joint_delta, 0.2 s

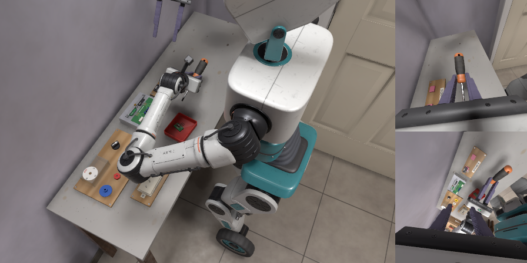R joints 91 40 -65 95 113 -88 125, 460 -70 1098, -3 55 -83, -91 -36 -20, 56. L joints 61 29 -81 115 -113 47 -9, 370 -116 887, 6 -75 -66, -100 -2 -7, 26. Torso joints 347. Base. Camera -59 656 1887, 25 -47 -85, -88 -47 -1

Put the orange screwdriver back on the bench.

R499500500501500501500500 L534413476445522581527474
